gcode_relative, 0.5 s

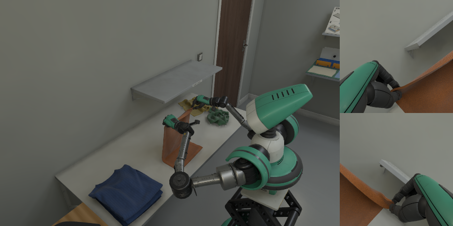R 609 -184 312, 61 13 -78, 76 16 63, 0, tips 16 40 124, 17 53 126, 6 45 63, -10 43 56, -22 42 51. L 606 93 314, 62 -14 -78, -76 16 -63, 0, tips 13 -42 124, 17 -52 126, 6 -45 63, -10 -43 56, -22 -42 51. Base. Camera -211 1018 1170, 55 -64 -53, -76 -64 -2

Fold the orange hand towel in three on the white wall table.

T1 G91 G1 X45.2 Y0.2 Z-44.0 A0.4 B-1.4 C-0.6 S0.0
T2 G91 G1 X45.6 Y0.1 Z-44.7 A-0.1 B-1.4 C0.9 S0.5
